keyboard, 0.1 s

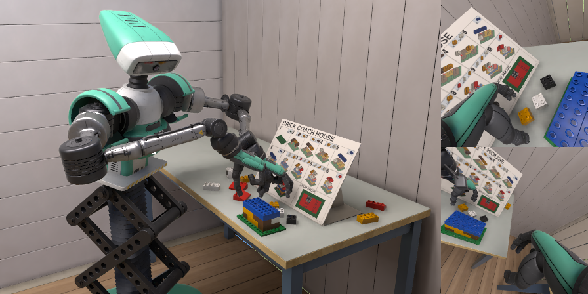R 78 465 1085, 0 100 0, 97 -1 23, 44, tips 15 17 124, 24 77 125, 6 77 125, -10 40 66, -22 39 60. L 186 606 1386, 0 100 0, -100 0 0, 80, tips 15 0 125, 24 -95 126, 6 -95 125, -10 -40 66, -22 -39 60. Base. Camera 1426, 0 30 96, 100 1 0

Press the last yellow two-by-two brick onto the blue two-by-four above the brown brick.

L> x18 thumb 0 -2 0 index 0 4 0 middle 0 4 0
